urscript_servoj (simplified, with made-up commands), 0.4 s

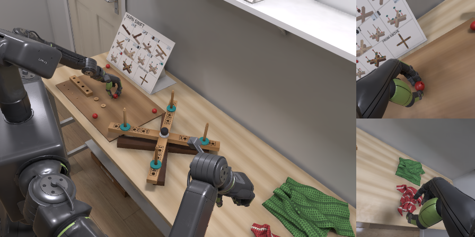R joints 70 71 -44 116 -109 90 -141, 460 -341 320, -1 0 -100, 100 -4 -1, 22, tips 15 21 124, 15 73 125, 7 44 74, -9 40 66, -21 39 59. L joints 72 87 -106 90 61 -21 48, 424 545 30, 4 -9 -100, -94 -34 0, 17, tips 15 -31 124, 24 -65 126, 7 -62 125, -10 -40 61, -21 -40 55. Torso joints 447. Base. Camera 74 -659 1023, 39 63 -67, 89 -45 9
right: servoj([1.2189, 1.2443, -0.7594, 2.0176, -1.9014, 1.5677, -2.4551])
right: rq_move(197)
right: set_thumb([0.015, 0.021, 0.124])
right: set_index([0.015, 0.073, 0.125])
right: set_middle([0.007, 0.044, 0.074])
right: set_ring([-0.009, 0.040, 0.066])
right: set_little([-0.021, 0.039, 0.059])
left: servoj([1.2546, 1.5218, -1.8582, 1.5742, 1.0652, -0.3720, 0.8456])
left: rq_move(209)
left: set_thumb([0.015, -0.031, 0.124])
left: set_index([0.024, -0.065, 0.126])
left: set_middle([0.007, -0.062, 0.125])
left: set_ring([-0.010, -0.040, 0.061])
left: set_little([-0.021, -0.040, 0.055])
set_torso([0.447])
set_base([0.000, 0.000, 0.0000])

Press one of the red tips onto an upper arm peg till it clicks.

right: servoj([1.2188, 1.2455, -0.7590, 2.0188, -1.9007, 1.5675, -2.4547])
right: set_thumb([0.016, 0.022, 0.124])
right: set_little([-0.022, 0.039, 0.059])
left: servoj([1.2776, 1.5555, -1.8286, 1.6318, 1.0074, -0.4730, 0.8866])
left: rq_move(248)
left: set_thumb([0.016, -0.039, 0.122])
left: set_index([0.023, -0.059, 0.124])
left: set_middle([0.007, -0.061, 0.125])
left: set_ring([-0.010, -0.042, 0.058])
left: set_little([-0.021, -0.041, 0.052])
set_base([0.000, 0.000, -0.0001])
